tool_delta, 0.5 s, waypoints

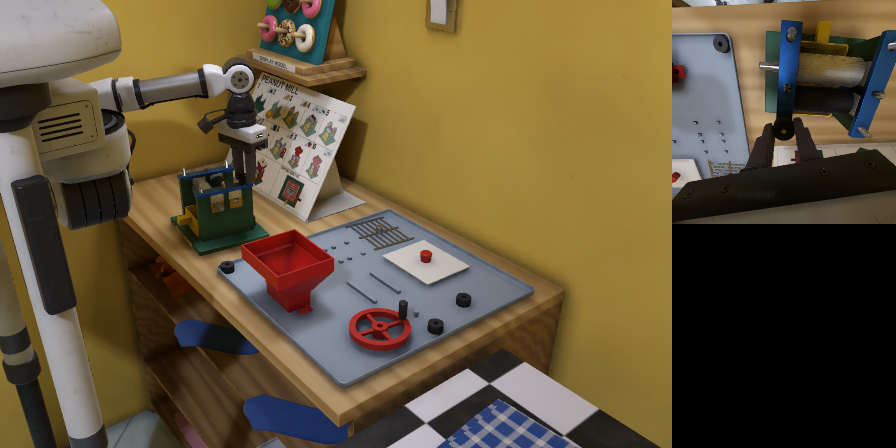R -200 544 1298, 0 100 0, -75 0 66, 27. Base. Camera 693, 0 46 89, 100 -1 0

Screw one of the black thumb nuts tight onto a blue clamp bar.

R501499501500500537515 B500500500
